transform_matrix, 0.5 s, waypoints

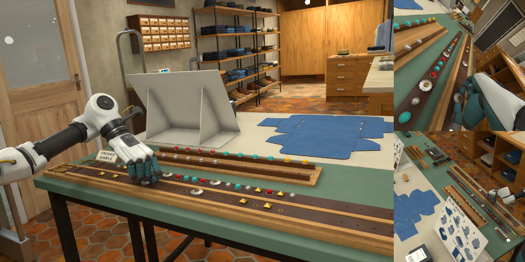R 396 -475 21, 0 -5 -100, -11 -99 5, 13, tips 17 27 107, 17 65 108, 7 45 63, -10 43 56, -22 41 51. Base. Camera -116 -975 343, 81 52 -27, 52 -85 -10
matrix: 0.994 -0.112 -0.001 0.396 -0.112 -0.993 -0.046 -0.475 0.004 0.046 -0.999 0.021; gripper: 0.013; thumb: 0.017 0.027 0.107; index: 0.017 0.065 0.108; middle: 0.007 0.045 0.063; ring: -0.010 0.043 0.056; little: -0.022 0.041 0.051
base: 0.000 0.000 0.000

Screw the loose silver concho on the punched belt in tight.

matrix: 0.851 0.524 0.026 0.397 0.525 -0.850 -0.041 -0.477 0.000 0.049 -0.999 0.021; gripper: 0.019; thumb: 0.016 0.023 0.106; index: 0.016 0.070 0.108; middle: 0.007 0.043 0.066; ring: -0.010 0.043 0.057; little: -0.022 0.041 0.053
base: 0.000 0.001 0.000
